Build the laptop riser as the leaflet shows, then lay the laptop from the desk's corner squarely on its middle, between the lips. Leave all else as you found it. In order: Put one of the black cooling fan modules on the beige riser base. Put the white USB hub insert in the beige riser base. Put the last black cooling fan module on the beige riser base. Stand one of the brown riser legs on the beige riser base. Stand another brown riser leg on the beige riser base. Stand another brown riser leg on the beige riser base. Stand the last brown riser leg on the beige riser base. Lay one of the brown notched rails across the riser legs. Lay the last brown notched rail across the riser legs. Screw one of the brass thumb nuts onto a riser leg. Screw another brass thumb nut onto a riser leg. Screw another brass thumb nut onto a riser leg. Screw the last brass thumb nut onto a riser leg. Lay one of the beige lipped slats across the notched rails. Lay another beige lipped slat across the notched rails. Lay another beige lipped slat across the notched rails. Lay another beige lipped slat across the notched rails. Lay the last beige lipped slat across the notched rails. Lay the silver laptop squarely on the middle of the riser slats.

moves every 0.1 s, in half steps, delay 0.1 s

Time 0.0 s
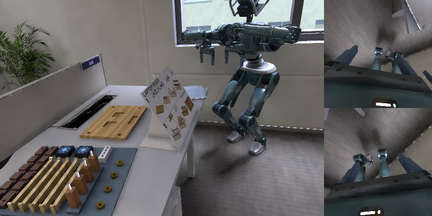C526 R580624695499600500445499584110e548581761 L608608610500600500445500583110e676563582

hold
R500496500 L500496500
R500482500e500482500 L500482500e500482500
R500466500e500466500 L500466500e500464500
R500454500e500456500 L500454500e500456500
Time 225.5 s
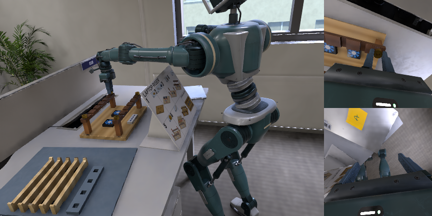C526 R557603600500600501577499564110e619559640 L414624575500600500541500591023e458557515

L500504500500614500500
L500504500500614500500
L500504500500614500500
Re498500501 L500504500500614500500e500500500
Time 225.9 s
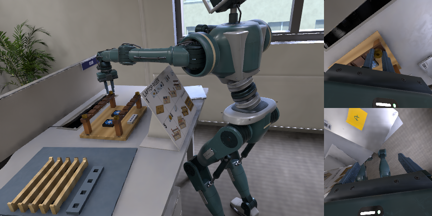C526 R557603600500600501577499564110e619558640 L414624575500600500596500528023e458558515

L500504500500614500500
L500504500501616502500
L500504500501616502500
L500504500500614500500e499502498
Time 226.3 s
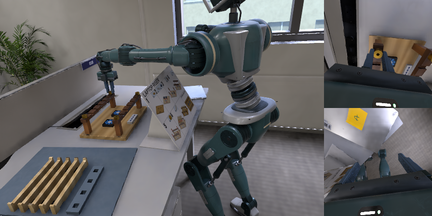C526 R557603600500600501577499564110e619558640 L414624575500600500589500454023e458558515

L499504498500614500500
L499504498501614502500
Re498500501 L499504498501614502500e498500497
L500504500500614500500
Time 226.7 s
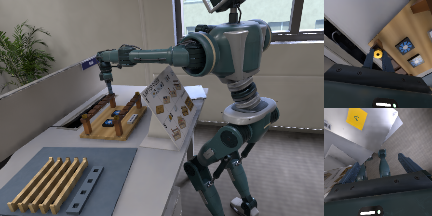C526 R557603600500600501577499564110e619559640 L414624575500600500522500403023e458559514

L500504500500614500500
L500504500501608502500
L499504498501568502500
hold
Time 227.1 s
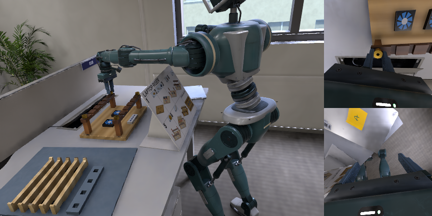C526 R557603600500600501577499564110e619559640 L414624575500600501437500422023e458559514

hold
L500504500
L500504500500492500510
L500504500499450498509e501492502
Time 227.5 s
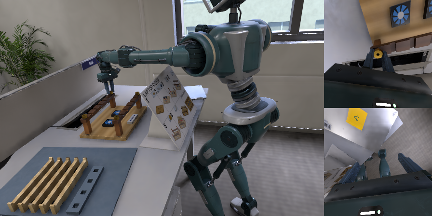C526 R557603600500600501577499564110e619559640 L414624575500600501434500425024e458560514

L500500500499404498500
L499496503500386500500
L500498500500382500500
L500500500500382500500e498496501
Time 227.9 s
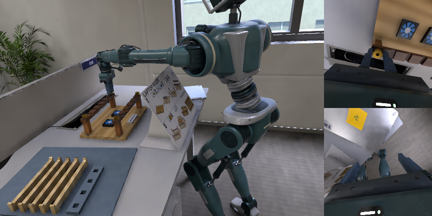C526 R557603600500600501577499564110e619559640 L414625575500600501498501400032e458559514

L500500500499382498500
L500498500500382500500
Re498500501 L500500500500382500500e501494502
L498500501500382500500
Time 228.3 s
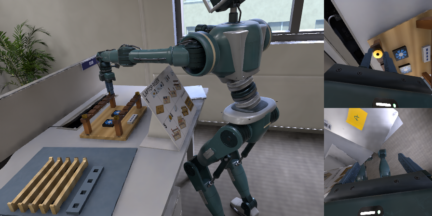C526 R556603600500600501577499564110e619558640 L414625575500600500577501436032e458558514

L501498502499382498500
Re498500501 L500500500499380498500e501496502
L500500500500380500500
L500498500500382500500
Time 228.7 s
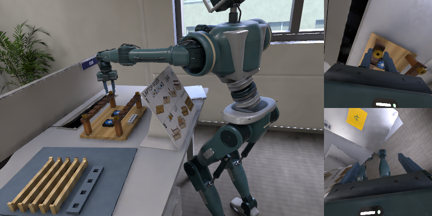C526 R556603600500600501577499564110e619558640 L414625575500600500600500509032e458557515

Re500500500 L499498498502382499500e500494500
L499500498500382500500
L500500500499382498500
L501500502501382497500e502496503
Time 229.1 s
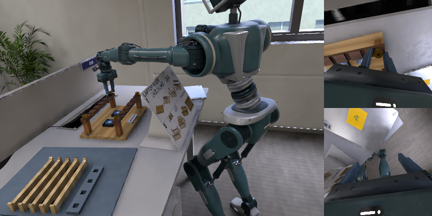C526 R556603600500600501577499564110e619558640 L414624575499600500545500589032e458557515

L500500500500382500500
L500498500500382500500
L500500500500382500500e501492502
L499502498500382500500
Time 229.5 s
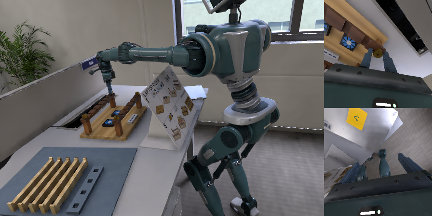C526 R557603600500600501577499564110e619558640 L414624575500600500469500595032e458556515

L500500500500382500500
L500500500501382497500
L501500502502390499500e499494503
L500500500500430500500
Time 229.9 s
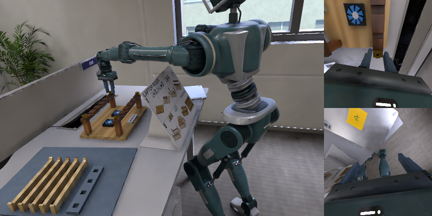C526 R556603600500600501577499564110e619558640 L414624575500600501403500525032e458555516

L500500500500484500484
L500500500500546500500
L500500500500594500500
L500500500500614500500e501504502
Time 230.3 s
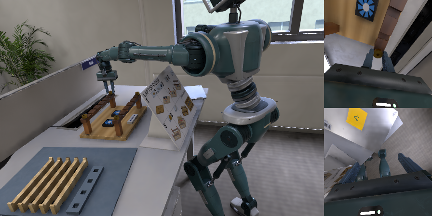C526 R556603600500600501577499564110e619558640 L414624575500600500405500530025e458555516

L500500500501618502500
L500500500501620502500
L500500500500620500500e502502499
L500500500500618500500
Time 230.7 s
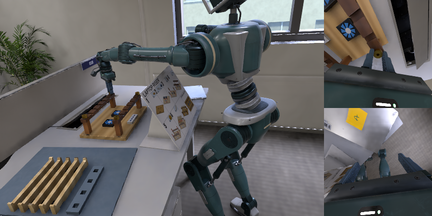C526 R556603600500600501577499564110e619559640 L414624575500600500464500593025e458556515

L500500500501618502500
L500500500501618502500e497502499
L500500500500620500500
L500500500500620500500
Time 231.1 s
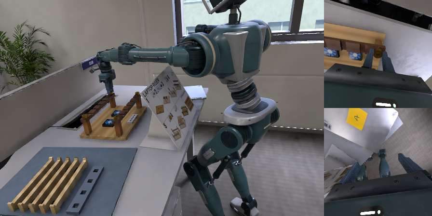C526 R556603600500600501577499564110e619558640 L414624575500600501550500586025e458557515

L500500500501618502500e499500498
L500500500501618502500
L499500498500618500500
L499500498500618500500
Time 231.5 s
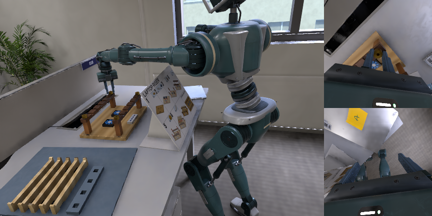C526 R556603600500600501577499564110e619558640 L414624575500600501599500514025e458558515

L500500500499618503500e499500498
L500500500499620503500
L500500500501620502500
L500500500500618500500e499502498
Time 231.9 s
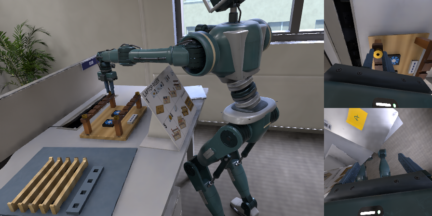C526 R556603600500600501577499564110e619558640 L414624575500600500580500440024e458558515

L500500500500618500500
L500500500500618500500
L500500500500618500500e500498500
L500500500501618502500
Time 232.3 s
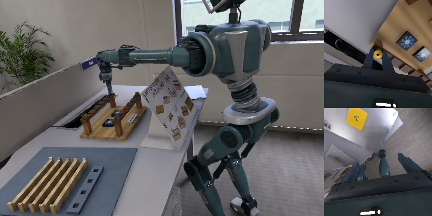C526 R556603600500600501577499564110e619558640 L414625575500600500492500400024e458559515

L500500500501612502500
L500500500500570500500
L500500500500524500500
hold
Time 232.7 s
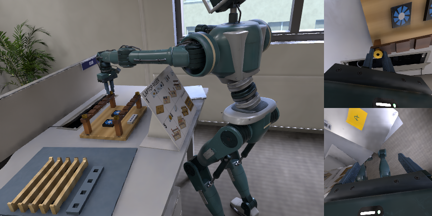C526 R556603600500600501577499564110e619558640 L414625575500600500434500425024e458559514

hold
L500500500500450500510
L500500500499400498508e500494504
L500500500499384498500
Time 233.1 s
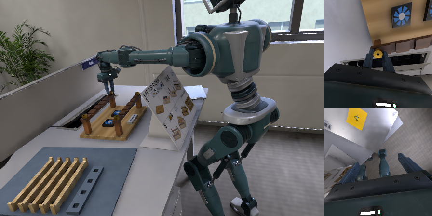C526 R556603600500600501577499564110e619558640 L414625575500600500455500411034e458559514

L498500501500382500500
L500500500500382500500e499496498
L500500500500382500500
L500500500500380500500
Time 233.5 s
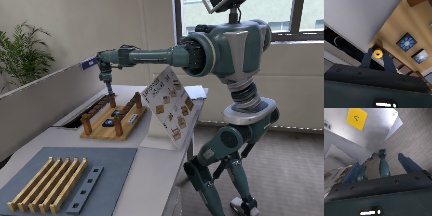C526 R556603600500600501577499564110e619558640 L414624575500600500541500409032e458558515

L500502500499380498500e500496500
L500500500499382498500
L501498502500382500500
Re498500501 L500500500500382500500e499494498
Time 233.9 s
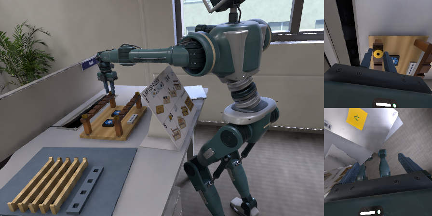C526 R556603600500600501577499564110e619558640 L414625575500600500594500465032e458558515

L499500498500382500500
L500500500500382500500
Re501500502 L500500500502382499500e501494502
L500500500501382497500
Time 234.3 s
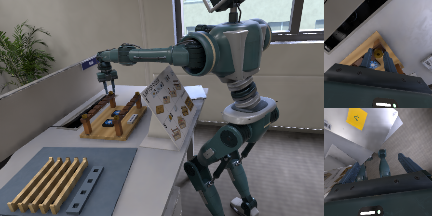C526 R557603600500600501577499564110e619558640 L414625575499600500586500551032e458557515

L500498500499382498500
L500498500500380500500
L500502500500380500500e500494500
Re498504501 L500502500500382500500
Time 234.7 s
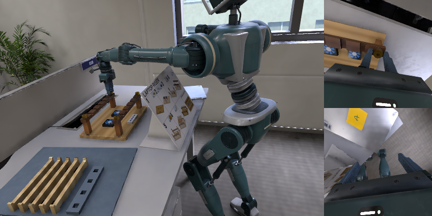C526 R557603600500600501577499564110e619558640 L414624575500600500513500599032e458557515

L500500500499382498500
L500500500499382498500
L500500500500382500500e502492499
L501500502500382500500
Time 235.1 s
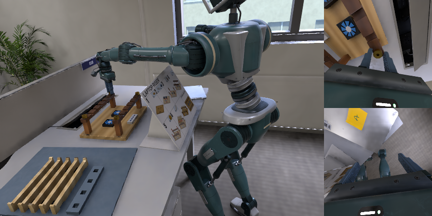C526 R557603600500600501577499564110e619559640 L414625575500600500431500572032e458556516

L501498502500390500500
L500500500500432500500
L500500500500484500484
L500500500500546500500
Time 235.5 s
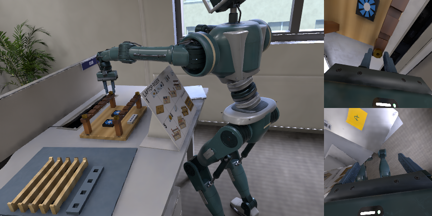C526 R556603600500600501577499564110e619558640 L414625575500600500400500507032e458555516

L500500500500594500500e502498499
L500500500500614500500
L500500500501618502500
L499502498501618502500
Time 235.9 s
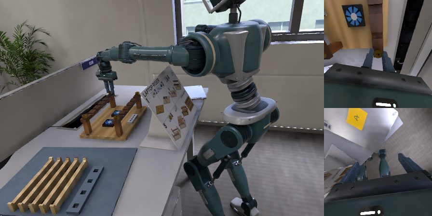C526 R557603600500600501577499564110e619558640 L414625575500600500427500568025e458556515

L499502498500620500500e501500502
L499500498500620500500
L500502500500618500500
L500502500500618500500
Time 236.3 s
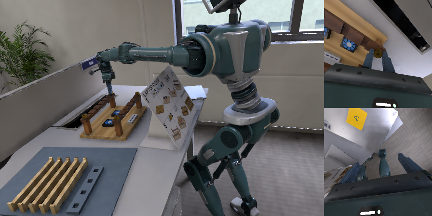C526 R557603600500600501577499564110e619559640 L414625575500600500497500600025e458556515

L500502500501618502500
L500502500501618502500e499500498
L499502498501618502500
L500502500501620502500
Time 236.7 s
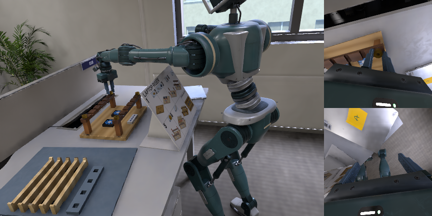C526 R556603600500600501577499564110e619558640 L414625575500600501583500556025e458557515

L500502500498620501500e504502503
L500502500498618501500
L500502500501618502500
L499502498501618502500
